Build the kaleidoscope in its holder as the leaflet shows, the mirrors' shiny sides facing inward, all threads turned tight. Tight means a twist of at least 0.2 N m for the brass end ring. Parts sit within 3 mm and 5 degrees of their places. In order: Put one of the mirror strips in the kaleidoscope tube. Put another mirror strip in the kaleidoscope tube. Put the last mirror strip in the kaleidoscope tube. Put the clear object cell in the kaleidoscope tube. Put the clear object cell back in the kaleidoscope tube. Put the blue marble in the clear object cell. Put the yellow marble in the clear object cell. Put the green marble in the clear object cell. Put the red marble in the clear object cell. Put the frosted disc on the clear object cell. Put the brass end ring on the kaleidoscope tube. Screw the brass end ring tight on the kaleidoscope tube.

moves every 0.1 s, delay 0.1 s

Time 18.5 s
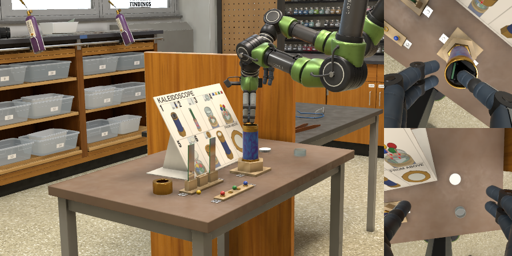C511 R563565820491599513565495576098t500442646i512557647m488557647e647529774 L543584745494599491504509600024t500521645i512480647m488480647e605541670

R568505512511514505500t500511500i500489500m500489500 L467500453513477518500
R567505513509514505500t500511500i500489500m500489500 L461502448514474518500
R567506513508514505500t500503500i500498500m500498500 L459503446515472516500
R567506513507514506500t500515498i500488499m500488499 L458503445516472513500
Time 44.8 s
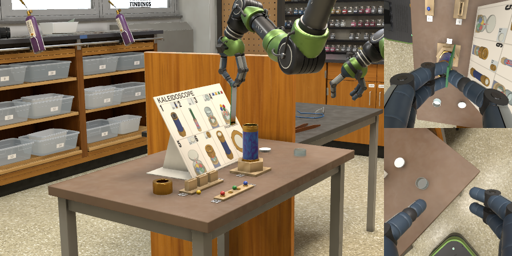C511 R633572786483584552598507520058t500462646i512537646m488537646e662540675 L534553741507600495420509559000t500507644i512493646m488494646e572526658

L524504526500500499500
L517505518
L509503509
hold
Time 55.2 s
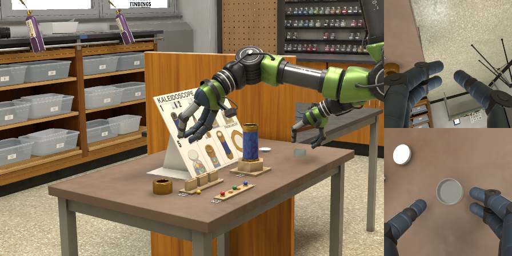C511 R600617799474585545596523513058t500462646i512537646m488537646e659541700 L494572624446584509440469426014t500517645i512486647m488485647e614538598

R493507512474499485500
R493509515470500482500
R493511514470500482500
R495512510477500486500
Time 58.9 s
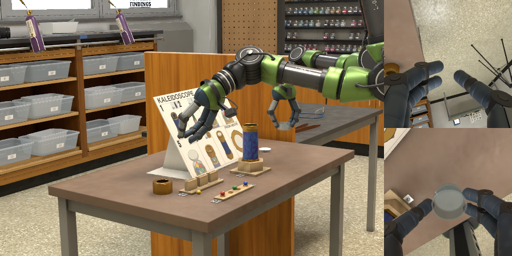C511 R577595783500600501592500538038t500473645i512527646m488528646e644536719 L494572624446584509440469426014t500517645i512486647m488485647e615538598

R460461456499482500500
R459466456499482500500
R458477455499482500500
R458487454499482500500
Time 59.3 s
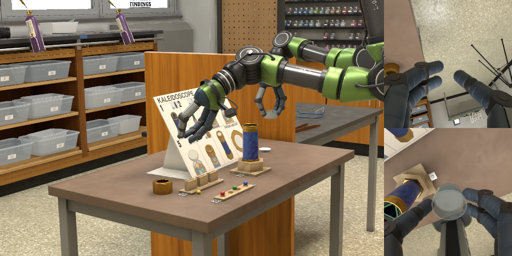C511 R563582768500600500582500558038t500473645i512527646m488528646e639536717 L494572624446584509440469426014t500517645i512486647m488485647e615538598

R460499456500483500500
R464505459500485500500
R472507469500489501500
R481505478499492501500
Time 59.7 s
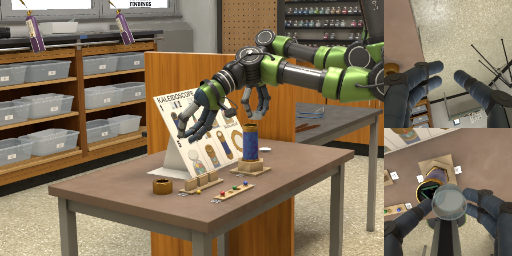C511 R549582754501600501569499573038t500473645i512527646m488528646e631534716 L494572624446584509440469426014t500517645i512486647m488485647e615538598

R490503489
hold
R500500499
hold
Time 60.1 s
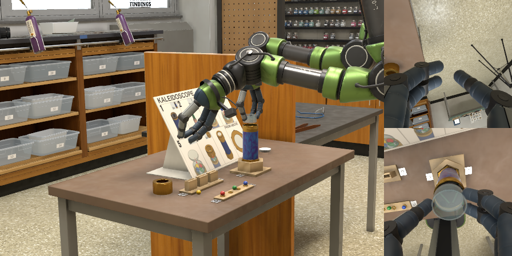C511 R545583750500600500565500576038t500473645i512527646m488528646e628533715 L494572624446584509440469426014t500517645i512486647m488485647e615538598

hold
hold
hold
R502499500
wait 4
R501501499
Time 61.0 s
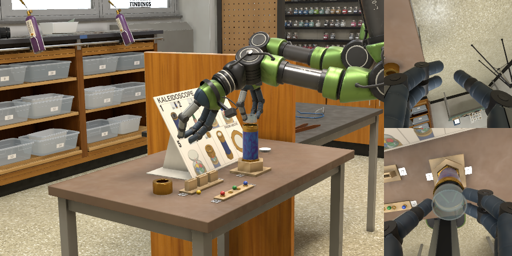C511 R546583750500600500565500576038t500473645i512527646m488528646e629533715 L494572624446584509440469426014t500517645i512486647m488485647e615538598

R500503499501500500500
R500505499
R500506499
R501506499
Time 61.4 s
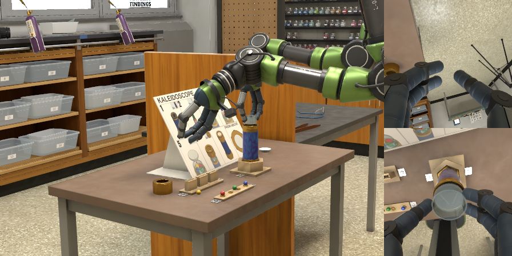C511 R545584750500600500565500576038t500473645i512527646m488528646e629533715 L494572624446584509440469426014t500517645i512486647m488485647e615538598

R501506499
R501506500
R501506500
R501504500
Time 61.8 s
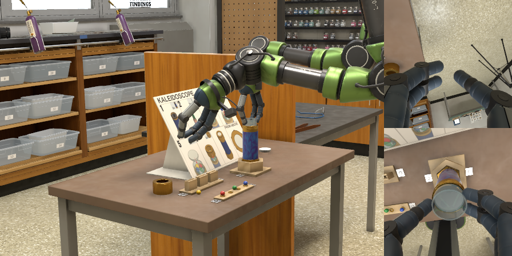C511 R545587750500600500565500576038t500473645i512527646m488528646e629533715 L494572624446584509440469426014t500517645i512486647m488485647e615538598

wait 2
Rt500508498i500493499m500493499
Rt500502500i500498500m500498500
Rt500499500i500501500m500501500
Rt500498500i500502500m500502500
Rt500497500i500503500m500503500
Rt500494500i500505500m500505500
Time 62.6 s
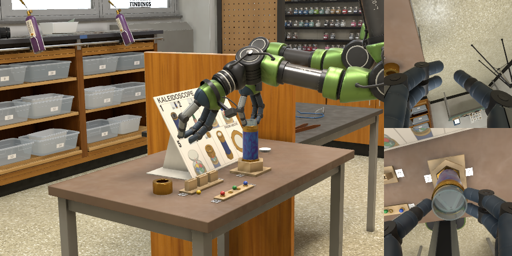C511 R545587750500600501565499576041t500471645i512529647m488530647e629533715 L494572624446584509440469426014t500517645i512486647m488485647e615538598

Rt500494500m500505500 L501499499
Rm500503500
Rt500498500
hold
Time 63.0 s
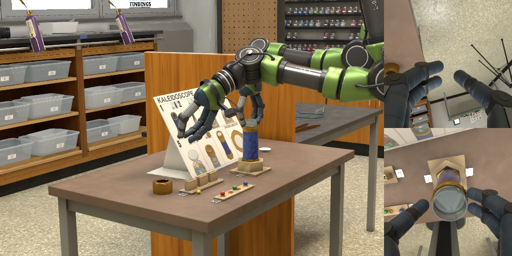C511 R545587750500600500565500576052t500465645i512534647m488534647e629533715 L494572624446584509440469426014t500517645i512486647m488485647e615538598

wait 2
R501497499
R501493499t500504500i500496500m500496500
R501486498500499501500t500512500i500488500m500488500
R501480495501498502500i500488500m500488500
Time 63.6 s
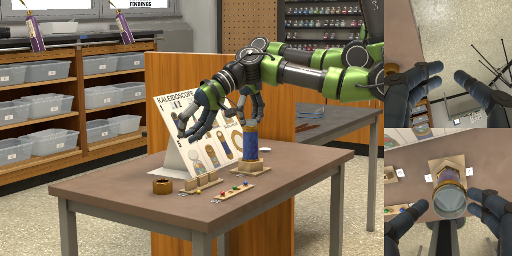C511 R545586750500600500565500576049t500466645i512532647m488533647e629533715 L494572624446584509440469426014t500517645i512486647m488485647e615538598

R501479484502494506500t500512500i500488500m500488500
R501482472503490511500t500501499i500500499m500500499
R501489456505484516500t500503498i500499499m500499499
R501497445506479519500t500499499i500500499m500502499
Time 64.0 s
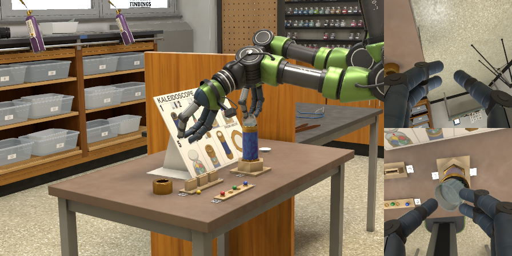C511 R545579744491600503559503581031t500477645i512526647m488523646e632535712 L494572624446584509440469426014t500517645i512486647m488485647e615538598

R501511437507475518500t500499500i500495499
R501527436508473516500
R500548441508473513500t500501500i500480499
R497553451509473512500t500503499i500489499m500498500
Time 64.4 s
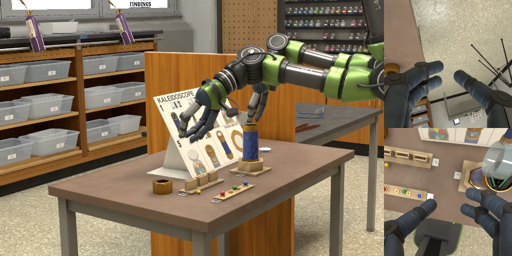C511 R545583724470595508533502595033t500476645i512529646m488524646e644539702 L495572624446583509440469426014t500517645i512486647m488485647e615538598

R500557456511473511500t500505499i500493499m500496500
R502559459512474510500t500502501i500497501m500497501
R503556462513476509500t500501502i500497501m500497501
R503551465512478508500t500501502i500497501m500497501
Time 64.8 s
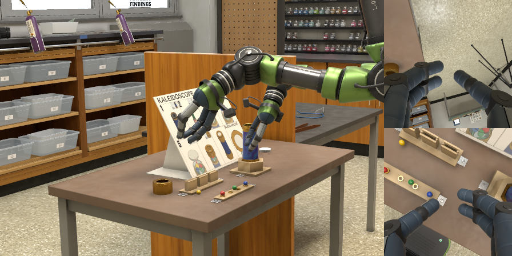C511 R543602709456589509502491600024t500480644i512521646m488521646e650541696 L494572624446584509440469426014t500517645i512486647m488485647e614538598

R501539473510483506500t500503499i500497499m500497499
R500527481506489504500t500501500i500498500m500498500
R500514490503494502500
hold
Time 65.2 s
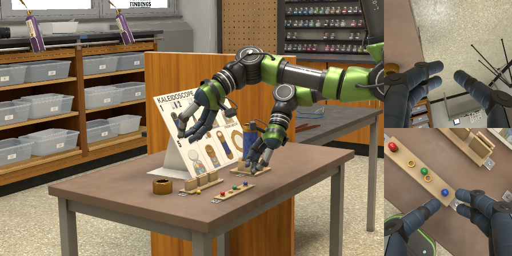C511 R543615700448585510485479597020t500481645i512518646m488518646e651541695 L494572624446584509440469426014t500517645i512486647m488485647e614538598

hold
hold
R501500500500495500500
R499502501500489500500
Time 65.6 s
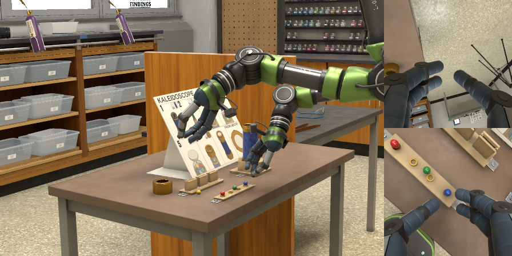C511 R543616700448585509483479596020t500481645i512518646m488518647e651541695 L494572624446584509440469426014t500517645i512486647m488485647e614538598

R497504503500479501500
R496506505500470500500
R495508506500463500500
R494508505500460500500
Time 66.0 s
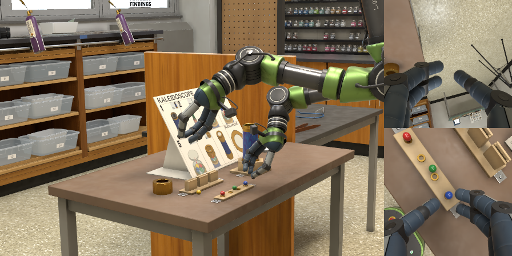C511 R542618701446584496459478588020t500481646i512518646m488518647e646540697 L494572624446584509440469426014t500517645i512486647m488485647e614538598

R494509504500463500500
R493509503500467500500
R493511500500477500500
R493512498500486500500
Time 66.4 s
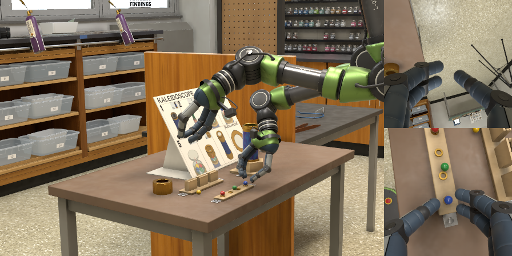C511 R540622702453584473426478563020t500481646i512518646m488518647e630536703 L494572624446584509440469426014t500517645i512486647m488485647e615538598

R495511496
R497507497t500504500i500496500m500496500
R499504498t500505500i500495500m500495500
Rt500501500m500495500
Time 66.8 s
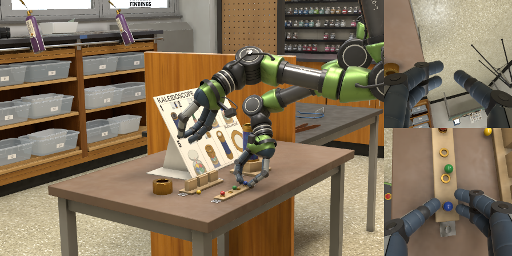C511 R538625701455584470421478557018t500481646i512516647m488517647e621532705 L494572624446584509440469426014t500517645i512486647m488485647e615538598

Ri500495500m500499500
Ri500495500
Ri500495500m500500499
Ri500495500
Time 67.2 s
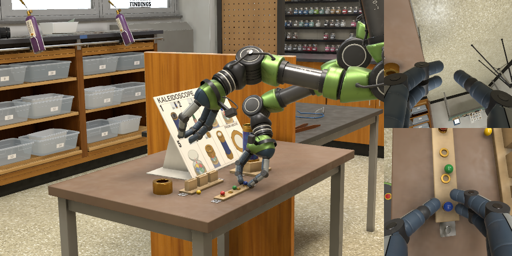C511 R538625701455584470421478557015t500481646i512510647m488517647e620531706 L494572624446584509440469426014t500517645i512486647m488485647e615538598

Ri500495500
Rt500502499i500499499m500498499
Rt500505498i500498498m500495498
Rt500509497i500497498m500493498
Ri500496498m500492498
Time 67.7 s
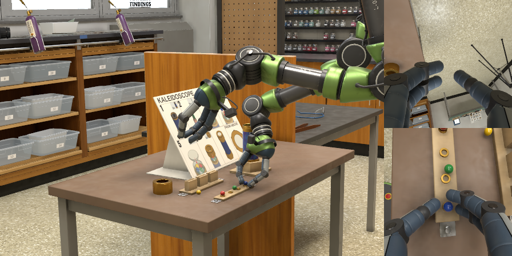C511 R538625701455584470421478557013t500481645i512506646m488517647e620531706 L494572624446584509440469426014t500517645i512486647m488485647e615538598

R501499500
R500496500t500509497
R500490500500500500500
R500481500
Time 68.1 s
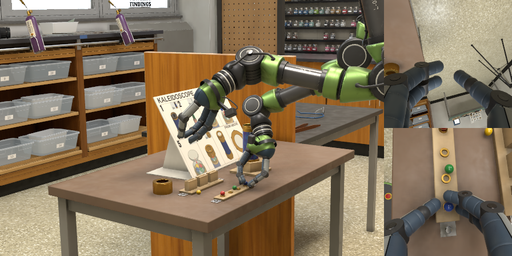C511 R538625700455584470421478557011t500482645i512503644m488517647e621531705 L494572624446584509440469426014t500517645i512486647m488485647e615538598

R500474500
R502476500t500503499i500499500m500497499
R502483499t500498503i500502503m500499502
R501491500t500498503
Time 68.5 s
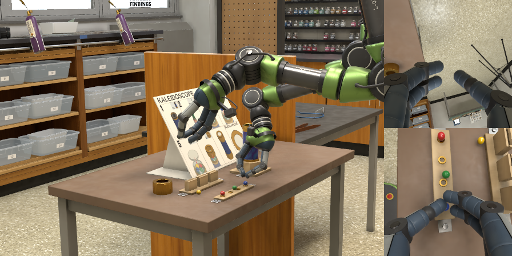C511 R538618701456584470420478557000t500490642i512502644m488509645e625534704 L494572624446584509440469426014t500517645i512486647m488485647e615538598

Rt500499503m500499502
Rt500503501m500496500
Rt500501500i500505500m500501500
R503500501500501500500t500492500i500514500m500510500
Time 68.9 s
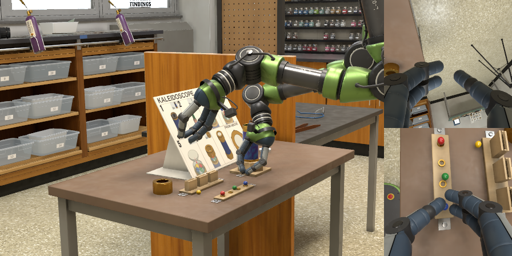C511 R538616701456584470420478557000t500489646i512505647m488508647e626534704 L494572624446584509440469426014t500517645i512486647m488485647e615538598

R506500502500503500500i500513500m500511500
R509500504500506500500
R511500505500508500500
R512500506500508500500
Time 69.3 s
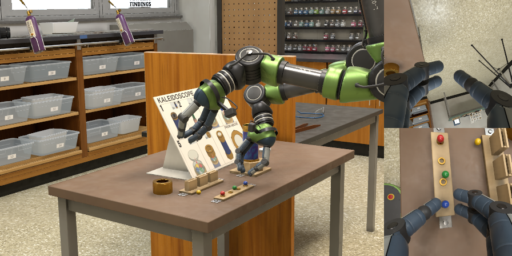C511 R539616701455584471422479559017t500482646i512517647m488516647e628535703 L494572624446584509440469426014t500517645i512486647m488485647e615538598

R512500506500507500500
R508500504500505500500
R505500502
hold
